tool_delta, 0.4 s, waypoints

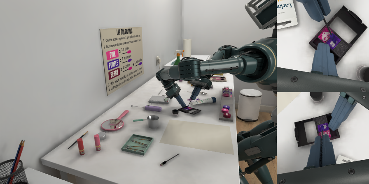R 289 393 1008, -53 76 -38, -58 1 82, 2. L 234 434 1006, 53 82 -21, -36 0 -93, 0. Base. Camera 458, -2 32 95, 100 5 0

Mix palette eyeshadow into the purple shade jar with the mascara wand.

R499492500500500500498 L497500505500500500500 B500500500
